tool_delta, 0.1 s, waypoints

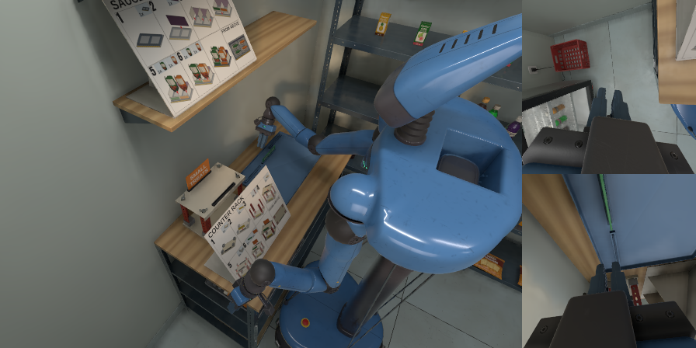R 23 1028 1185, -24 90 -36, 84 1 -54, 11. L -68 1027 355, -41 90 -13, 70 40 59, 12. Base. Camera 1984, 2 73 69, 100 -2 0

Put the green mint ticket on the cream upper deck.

R547515521502498499500 L500499500499500500500 B500500500
